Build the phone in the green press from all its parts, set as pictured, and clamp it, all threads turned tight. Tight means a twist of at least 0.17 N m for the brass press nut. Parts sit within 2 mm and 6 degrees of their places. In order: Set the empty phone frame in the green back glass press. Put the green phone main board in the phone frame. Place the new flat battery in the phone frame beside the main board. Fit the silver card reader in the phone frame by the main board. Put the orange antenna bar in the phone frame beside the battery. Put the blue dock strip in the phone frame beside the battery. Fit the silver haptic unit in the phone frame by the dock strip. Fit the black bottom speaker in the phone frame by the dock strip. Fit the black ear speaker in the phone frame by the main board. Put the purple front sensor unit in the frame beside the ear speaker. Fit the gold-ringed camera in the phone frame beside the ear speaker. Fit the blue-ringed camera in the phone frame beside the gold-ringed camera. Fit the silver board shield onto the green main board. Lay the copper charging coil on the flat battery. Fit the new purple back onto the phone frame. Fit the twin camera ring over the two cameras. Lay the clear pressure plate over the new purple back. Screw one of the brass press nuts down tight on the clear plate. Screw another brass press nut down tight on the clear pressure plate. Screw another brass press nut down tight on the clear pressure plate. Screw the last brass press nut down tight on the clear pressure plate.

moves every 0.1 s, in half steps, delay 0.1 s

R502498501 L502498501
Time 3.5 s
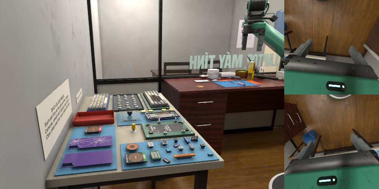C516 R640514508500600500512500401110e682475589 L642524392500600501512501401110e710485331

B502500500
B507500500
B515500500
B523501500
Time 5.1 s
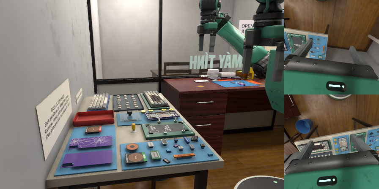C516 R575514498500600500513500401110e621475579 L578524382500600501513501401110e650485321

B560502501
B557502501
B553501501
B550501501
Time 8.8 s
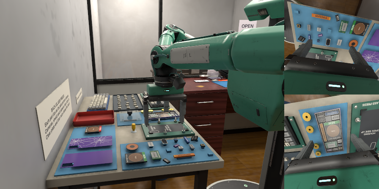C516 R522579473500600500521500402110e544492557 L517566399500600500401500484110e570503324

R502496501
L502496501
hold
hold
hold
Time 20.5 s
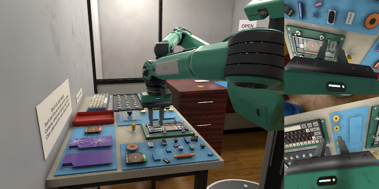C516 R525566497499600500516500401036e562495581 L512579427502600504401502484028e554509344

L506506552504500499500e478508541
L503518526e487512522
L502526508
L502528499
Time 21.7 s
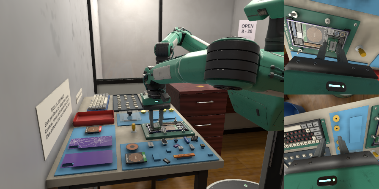C516 R525566497499600500516500401036e562495581 L513587439503600505401504484028e548512353

L501504498
hold
L501502498
hold
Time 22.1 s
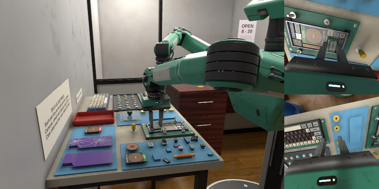C516 R525566497499600500516500401036e562495581 L513588438503600505401504484028e548513353

L499500496
L499498496
L501498496500500500504
hold
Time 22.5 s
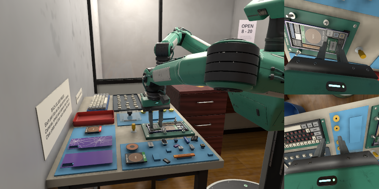C516 R525566497499600500516500401036e562495581 L513588438503600505401504484029e548513352

hold
L502492499
L502486499
L502488499
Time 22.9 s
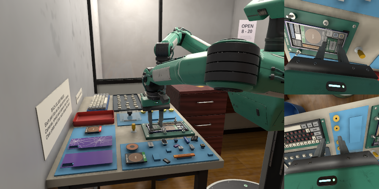C516 R525566497499600500516500401036e562495581 L513587438503600505401504484032e548513352

hold
hold
L502486499
L501476498
L499468490
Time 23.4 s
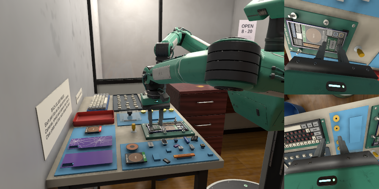C516 R525566497499600500516500401036e562495581 L513586438503600505401504484032e549512352

L496468476498500501538
L488478454e514488476
L481492435e519498462
L476498417499500502500e523508453
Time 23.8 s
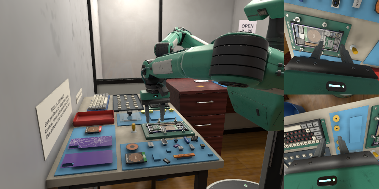C516 R525566497499600500516500401036e562495581 L511580433503600504401504484060e551510349

L471500408e527510447
L470498404497500503500e528510449
L470498404e529506453
L470500404
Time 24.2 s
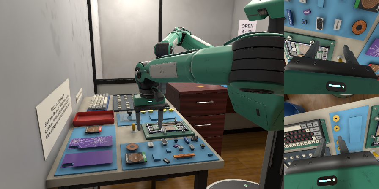C516 R525566497499600500516500401036e562495581 L505580415501600503401502484070e556511338

L470498404499500502500
L471498406497500503500
L472498412e521506472
L478500427
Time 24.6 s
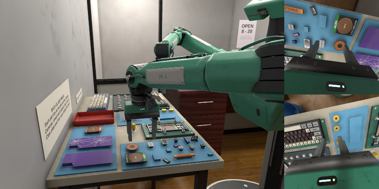C516 R525566497499600500516500401036e562495581 L498580395500600502401501484070e562513328

L484504446499500502500
L492514469
L498524486
L501526496498500501500
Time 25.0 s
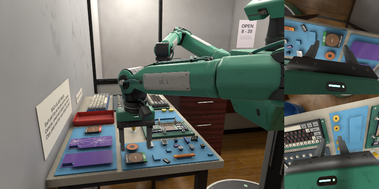C516 R525566497499600500516500401036e562495581 L493581383499600501401499484070e565514324

L502522499
hold
L502502501
hold
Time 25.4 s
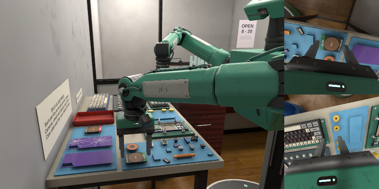C516 R525566497499600500516500401036e562495581 L493586383499600500401499484070e565517324

hold
L502508499
L502516499
L502512499
hold
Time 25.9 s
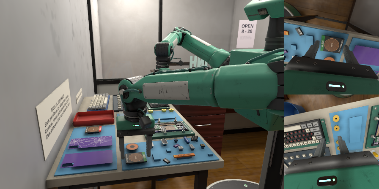C516 R525566497499600500516500401036e562495581 L493588383499600500401499484070e564518324

hold
L502498501500500500497
hold
hold
L502498499500500500497
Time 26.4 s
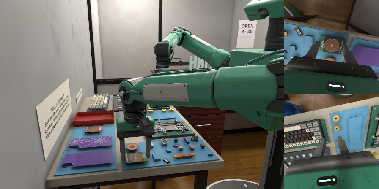C516 R525566497499600500516500401036e562495581 L493588383499600500401499484067e564518324

hold
L502498499500500500497
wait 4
L502486499
L502472499e501484504
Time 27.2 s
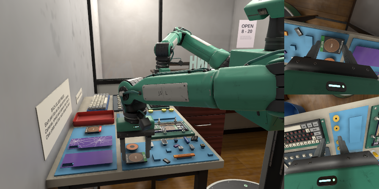C516 R525566497499600500516500401036e562495581 L493588383499600500401500484064e564518324

L503458503
L507454511
L517466526
L528484544
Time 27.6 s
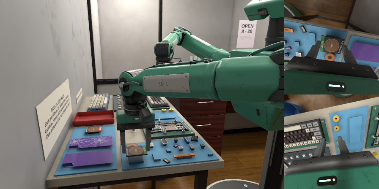C516 R525566497499600500516500401036e562495581 L494581384499600500401499484064e565514325

L541494561498500501500
L549496576e484484525
L554498585499500502500e480482532
L554498587e478484535
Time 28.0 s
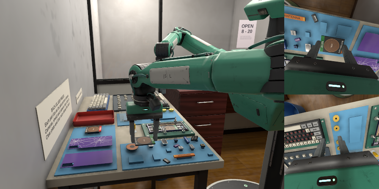C516 R525566497499600500516500401036e562495581 L502579396499600500401499484064e563511327

L554498585498500501500e475488538
L554498585e473486545
L554498585e472486549
L554498585500500500500e472486551
